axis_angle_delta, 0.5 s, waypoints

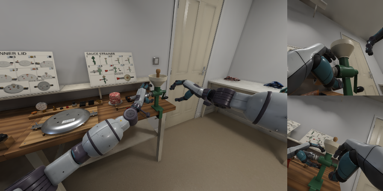R 848 -254 1027, 59 51 -62, 59 25 77, 60, tips 22 17 153, 30 98 155, 5 98 155. L 935 -103 999, 74 -64 -20, -37 -15 -92, 87, tips 21 -4 153, 30 -111 155, 6 -111 155. Base. Head -4 23. Camera 270 -6 1265, 92 -6 -39, -7 -100 0

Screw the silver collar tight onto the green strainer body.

right position: 0.0 0.0 0.0; gripper: 6.1; thumb: 0.0 0.0 0.0; index: 0.0 0.0 0.0
left position: -0.6 2.0 -0.3; rotation: -0.36 0.93 0.00 32.6; gripper: 8.7; thumb: -0.1 0.0 0.0; index: 0.0 0.0 0.0; middle: 0.0 0.0 0.0
